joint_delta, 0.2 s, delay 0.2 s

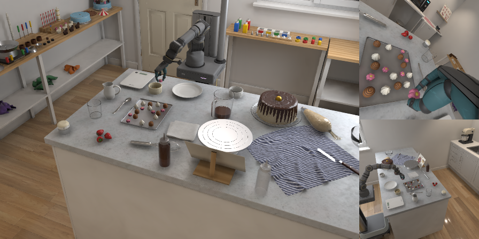R joints -39 40 -52 75 7 49 40, 615 -15 163, 0 0 -100, 74 -67 0, 10, tips 13 24 104, 12 56 105, 6 37 54. Torso joints 577. Base. Camera 2299 805 1162, -76 -31 -57, -39 92 1

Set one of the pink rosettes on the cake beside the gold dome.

R427318583618471431270490t501505498i501495498m500500501 B500500500
